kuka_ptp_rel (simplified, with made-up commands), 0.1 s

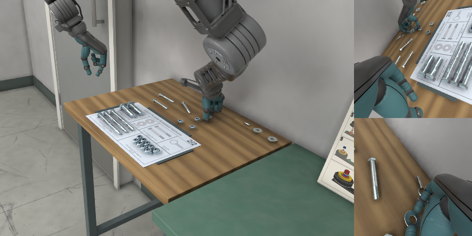R joints 37 24 -86 73 14 -32 50, 478 -38 -3, -1 0 -100, 85 52 -1, 13, tips 17 27 106, 17 66 107, 7 44 71, -10 40 63. L joints -11 83 -63 137 -17 -37 69, 182 247 129, -8 5 -100, -84 54 10, 4, tips 15 -33 124, 16 -61 126, 6 -44 74, -10 -40 66. Torso joints 530. Base. Camera -296 -847 568, 55 70 -46, 80 -59 5

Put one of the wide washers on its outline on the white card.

R: PTP_REL {A1 0.68, A2 1.31, A3 -0.40, A4 2.89, A5 0.21, A6 -1.61, A7 0.61}
R: GRIP(0.0)
R: SET_thumb({thumb_x 0.0, thumb_y -1.0, thumb_z 0.2})
R: SET_ring({ring_x 0.0, ring_y 0.0, ring_z -1.0})
L: PTP_REL {A1 -0.02, A2 -0.17, A3 -0.03, A4 -0.14, A5 -0.05, A6 0.01, A7 -0.04}
